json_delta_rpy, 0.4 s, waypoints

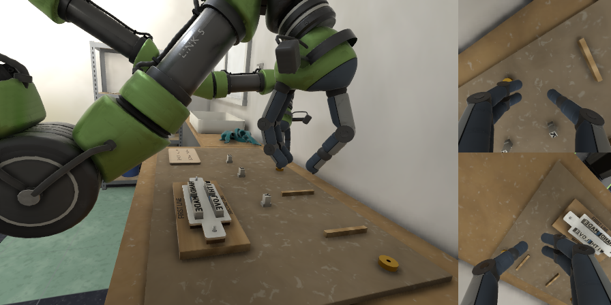R 550 -221 1000, 0 0 -100, -67 74 0, 21, tips 0 -19 145, 12 19 146, -12 18 146. L 746 154 890, 16 1 -99, -57 -82 -10, 40, tips 0 29 146, 12 -28 147, -12 -28 147. Base. Camera 379 -473 1080, 28 92 -27, 96 -27 7

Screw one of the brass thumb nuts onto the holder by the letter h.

{"right": {"position": {"x": -0.1, "y": 0.1, "z": 0.2}, "thumb": {"thumb_x": 0.0, "thumb_y": -0.1, "thumb_z": 0.0}, "index": {"index_x": 0.0, "index_y": 0.1, "index_z": -0.1}, "middle": {"middle_x": 0.0, "middle_y": 0.1, "middle_z": -0.1}}, "left": {"position": {"x": 18.8, "y": 50.7, "z": -4.1}, "rotation": {"roll": -0.6, "pitch": 9.3, "yaw": 51.6}, "grip": 0.32, "thumb": {"thumb_x": 0.0, "thumb_y": 0.3, "thumb_z": 0.5}, "index": {"index_x": 0.0, "index_y": -0.1, "index_z": 0.1}, "middle": {"middle_x": 0.0, "middle_y": -0.1, "middle_z": 0.1}}, "base": {"forward": 0.0, "left": -0.1, "turn_left": 0.0}}
